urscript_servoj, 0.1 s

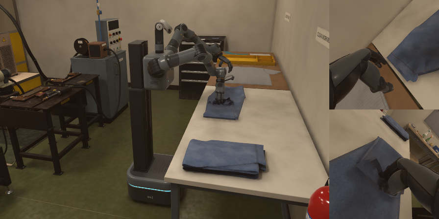R joints 115 9 -112 83 116 -89 172, 501 44 859, 0 1 -100, 0 -100 -1, 7, tips 17 36 123, 25 59 124, 6 60 124, -13 56 120. L joints -14 137 -35 97 20 31 97, 494 541 966, 0 0 -100, -98 18 0, 62, tips 16 -7 124, 27 -86 125, 6 -86 124, -16 -86 121. Torso joints 592. Base. Camera 600 -1950 1590, -24 90 -37, 97 25 -2
servoj([1.9993, 0.1552, -1.9608, 1.4572, 2.0298, -1.5455, 3.0057]) # right
rq_move(236) # right
set_thumb([0.017, 0.036, 0.123]) # right
set_index([0.025, 0.059, 0.124]) # right
set_middle([0.006, 0.060, 0.124]) # right
set_ring([-0.013, 0.056, 0.120]) # right
servoj([-0.2446, 2.3876, -0.6177, 1.6862, 0.3494, 0.5355, 1.6871]) # left
rq_move(90) # left
set_thumb([0.016, -0.007, 0.124]) # left
set_index([0.027, -0.086, 0.125]) # left
set_middle([0.006, -0.086, 0.124]) # left
set_ring([-0.016, -0.086, 0.121]) # left
set_torso([0.592])
set_base([0.000, 0.000, 0.0000])

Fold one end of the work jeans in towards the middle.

servoj([1.9989, 0.1555, -1.9608, 1.4579, 2.0293, -1.5438, 3.0062]) # right
rq_move(207) # right
set_thumb([0.016, 0.030, 0.124]) # right
set_index([0.025, 0.064, 0.125]) # right
set_middle([0.006, 0.064, 0.124]) # right
set_ring([-0.014, 0.064, 0.121]) # right
servoj([-0.2456, 2.3872, -0.6169, 1.6854, 0.3493, 0.5358, 1.6873]) # left
rq_move(89) # left
set_index([0.028, -0.086, 0.125]) # left
set_ring([-0.017, -0.086, 0.121]) # left
set_base([0.000, 0.000, -0.0002])
